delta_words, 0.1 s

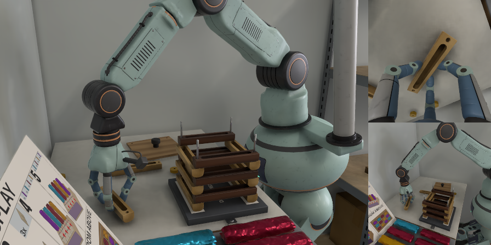R -173 414 680, 0 100 0, -82 1 -58, 33, tips 0 -25 147, 20 13 146, -20 13 146. Base. Camera 444, 0 31 95, 100 0 0

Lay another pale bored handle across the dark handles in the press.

R right 10 up 37 away 2 cw 2 close 15t500518492i497488496m502488497 B500500500
